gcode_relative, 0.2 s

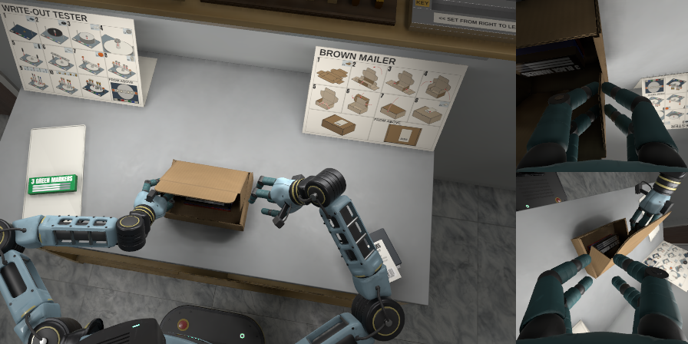R 475 -153 1077, 0 62 -78, 32 74 59, 29, tips 19 -22 131, 19 23 131, -19 22 131, -19 -22 131. L 497 134 956, 74 -4 -67, 13 99 9, 0, tips 19 6 131, 19 -9 131, -19 -6 131, -19 9 131. Base. Camera 169 -214 2165, 33 7 -94, 17 -98 -2

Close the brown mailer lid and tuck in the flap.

T1 G91 G1 X0.0 Y11.0 Z-1.3 A13.1 B13.0 C-3.6 S28.6
T2 M100 (index) 1.0 -0.4 0.3
T2 M100 (middle) 1.0 -0.2 0.0
